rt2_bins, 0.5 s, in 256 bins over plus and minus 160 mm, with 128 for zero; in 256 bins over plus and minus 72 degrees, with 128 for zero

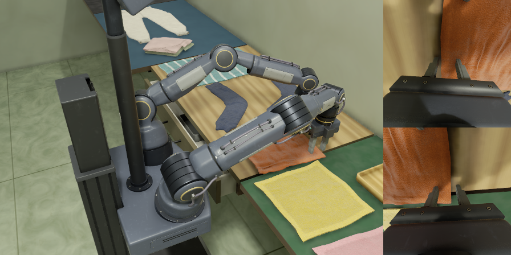R 615 -115 151, -6 0 -100, 100 -3 -6, 41. L 613 8 151, -6 0 -100, -100 3 6, 41. Base. Camera -197 -929 1032, 30 75 -59, 92 -39 -4

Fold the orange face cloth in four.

0 128 128 128 128 128 128 236 128 128 128 128 128 128 252 128 128 128
